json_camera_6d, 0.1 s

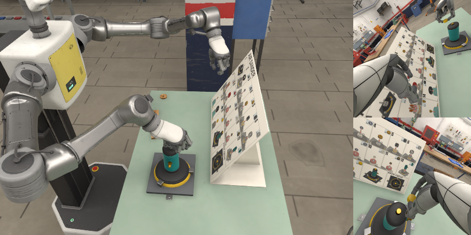R 3 107 971, 12 63 77, 95 16 -28, 10, tips 17 33 122, 19 69 123, 7 49 68, -11 46 60. L 178 -205 1212, 4 75 66, -42 -59 69, 15, tips 16 -29 122, 18 -72 124, 7 -47 80, -11 -44 71. Base. Camera 910, -4 -75 -66
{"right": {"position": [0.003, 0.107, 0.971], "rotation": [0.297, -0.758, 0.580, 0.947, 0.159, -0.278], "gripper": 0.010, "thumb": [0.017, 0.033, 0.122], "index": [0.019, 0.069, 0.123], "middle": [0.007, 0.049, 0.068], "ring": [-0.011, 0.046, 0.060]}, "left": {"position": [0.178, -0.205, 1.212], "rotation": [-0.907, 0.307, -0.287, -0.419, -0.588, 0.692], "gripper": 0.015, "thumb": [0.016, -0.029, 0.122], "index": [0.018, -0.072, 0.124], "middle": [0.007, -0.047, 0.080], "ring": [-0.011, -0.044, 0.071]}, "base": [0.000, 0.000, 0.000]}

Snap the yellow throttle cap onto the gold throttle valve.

{"right": {"position": [-0.019, 0.093, 0.989], "rotation": [0.295, -0.759, 0.581, 0.949, 0.165, -0.268], "gripper": 0.000, "thumb": [0.018, 0.042, 0.120], "index": [0.020, 0.060, 0.120], "middle": [0.007, 0.048, 0.068], "ring": [-0.011, 0.046, 0.060]}, "left": {"position": [0.178, -0.205, 1.213], "rotation": [-0.907, 0.307, -0.288, -0.419, -0.587, 0.693], "gripper": 0.014, "thumb": [0.016, -0.029, 0.122], "index": [0.018, -0.072, 0.124], "middle": [0.007, -0.047, 0.080], "ring": [-0.011, -0.044, 0.071]}, "base": [0.000, 0.000, 0.000]}
